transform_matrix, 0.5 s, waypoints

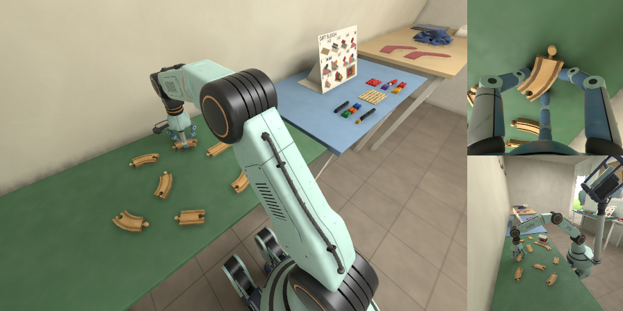R 610 21 15, 0 0 -100, 94 -33 0, 48, tips 0 -35 146, 27 16 147, -26 15 146. Base. Camera 84 163 504, 52 -40 -76, -61 -79 0
matrix: 0.327 0.945 0.003 0.610 0.945 -0.327 -0.001 0.021 0.000 0.003 -1.000 0.015; gripper: 0.048; thumb: 0.000 -0.035 0.146; index: 0.027 0.016 0.147; middle: -0.026 0.015 0.146
base: 0.000 0.000 0.000

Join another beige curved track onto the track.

matrix: 0.319 0.947 0.022 0.610 0.948 -0.319 -0.005 0.021 0.002 0.022 -1.000 0.030; gripper: 0.031; thumb: 0.000 -0.030 0.146; index: 0.024 0.012 0.145; middle: -0.022 0.012 0.145
